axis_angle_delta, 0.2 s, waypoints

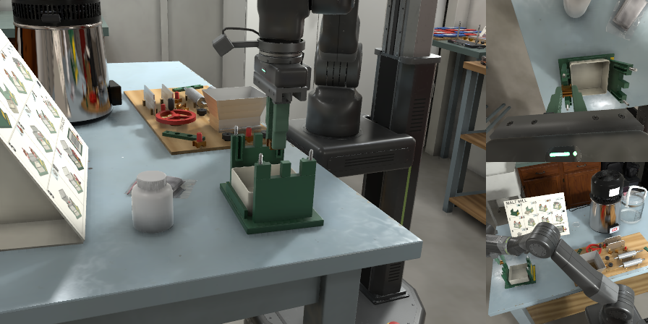R 473 510 982, 0 -1 -100, -10 -99 1, 19. Base. Camera 823 1241 1256, -35 -86 -36, -93 37 3

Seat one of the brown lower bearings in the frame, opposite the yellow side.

position: 0.1 0.6 -1.5; rotation: 0.98 0.00 0.20 0.4; gripper: 0.0
base: 0.0 0.0 0.0
